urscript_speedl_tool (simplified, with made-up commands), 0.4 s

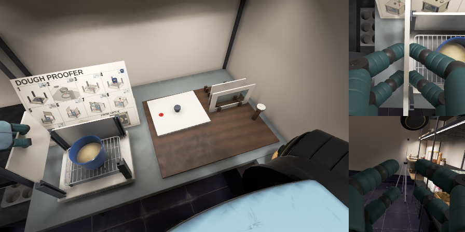R -195 491 -83, -92 -29 -26, -23 -13 97, 16, tips 18 -16 131, 19 16 131, -19 16 131, -19 -16 131. L -422 391 227, -18 87 46, 95 3 30, 0, tips 19 7 130, 19 -7 131, -19 -7 131, -19 8 131. Base. Head -32 52. Camera 659, 0 78 62, 100 0 0

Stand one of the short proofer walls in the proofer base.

right: speedl(in_tool([0.000, 0.000, 0.000, 0.00, 0.00, 0.00]), a=5)
right: rq_move(218)
right: set_thumb([0.000, 0.000, 0.000])
right: set_index([0.000, 0.000, 0.000])
right: set_middle([0.000, 0.000, 0.000])
right: set_ring([0.000, 0.000, 0.000])
left: speedl(in_tool([-0.014, 0.000, 0.024, 0.00, 0.00, 0.00]), a=5)
left: rq_move(255)
left: set_thumb([0.000, 0.000, 0.000])
left: set_index([0.000, 0.000, 0.000])
left: set_middle([0.000, 0.000, 0.000])
left: set_ring([0.000, 0.000, 0.000])
set_base([0.000, 0.000, 0.000])
set_head([0.00, 0.00])
